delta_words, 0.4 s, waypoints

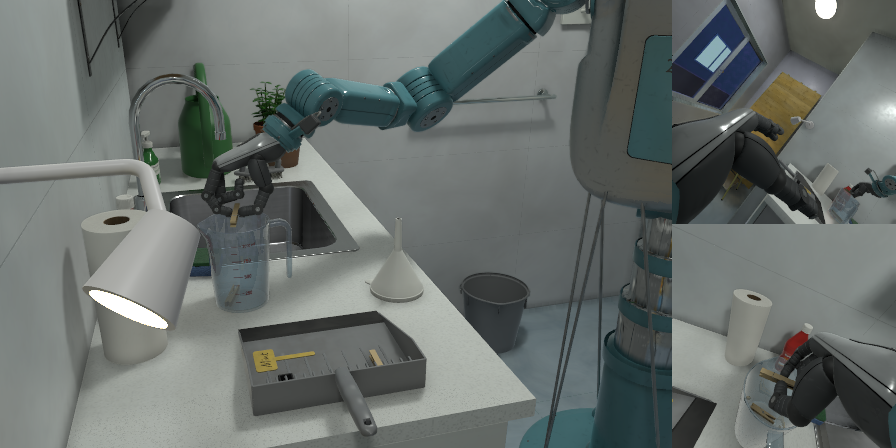R -158 321 847, -10 94 -33, -99 -10 1, 1, tips 18 34 106, 19 56 108, 7 45 63. L 479 272 642, -92 0 39, 38 25 89, 96, tips 15 12 123, 21 -106 124, 4 -106 125. Camera 460, 0 36 93, 100 1 0

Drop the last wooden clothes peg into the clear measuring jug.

R right 0 open 11t500494501i499510500m500498507
